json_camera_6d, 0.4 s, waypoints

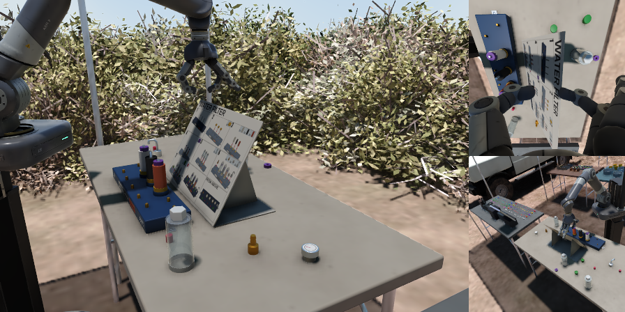R -113 -224 1302, 2 95 31, 92 -14 37, 40, tips 0 -33 158, 30 124 157, 0 31 160, -30 123 159. Base. Camera 518, -2 -95 -31
{"arm": {"position": [-0.113, -0.224, 1.302], "rotation": [-0.394, -0.281, 0.875, 0.919, -0.136, 0.371], "gripper": 0.040, "thumb": [0.000, -0.033, 0.158], "index": [0.030, 0.124, 0.157], "middle": [0.000, 0.031, 0.160], "ring": [-0.030, 0.123, 0.159]}, "base": [0.000, 0.000, 0.000]}

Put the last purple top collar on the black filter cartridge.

{"arm": {"position": [-0.113, -0.225, 1.303], "rotation": [-0.395, -0.280, 0.875, 0.919, -0.136, 0.371], "gripper": 0.041, "thumb": [0.000, -0.033, 0.158], "index": [0.030, 0.124, 0.157], "middle": [0.000, 0.031, 0.160], "ring": [-0.030, 0.126, 0.156]}, "base": [0.094, 0.010, 0.216]}
